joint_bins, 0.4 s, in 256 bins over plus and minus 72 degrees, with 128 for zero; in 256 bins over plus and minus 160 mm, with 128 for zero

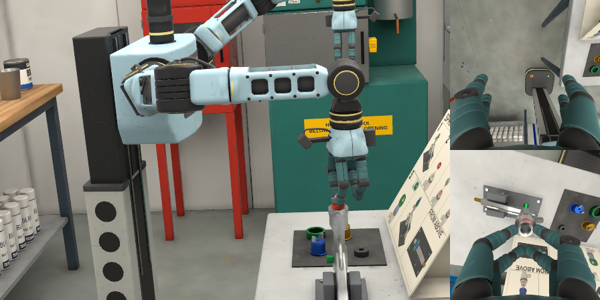R joints 115 64 -116 72 -78 90 79, 512 -467 208, -1 1 -100, -28 96 1, 19, tips 18 -17 131, 19 19 131, -19 7 127, -19 -7 127. L joints 132 41 -115 85 -60 97 -50, 496 223 344, 0 0 -100, 0 -100 0, 112, tips 19 66 131, 19 -66 131, -19 -66 131, -19 66 131. Torso joints 686. Base. Camera 552 -1808 693, -19 94 -28, 98 17 -7

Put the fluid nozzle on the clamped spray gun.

132 131 123 128 129 127 214 10 128 128 128 128 127 127 128 127 128 128 129 128 128 128 128 128 128 128 128 255 128 128 128 128 128 128 128 128 128 128 128 128 128 128 128 128
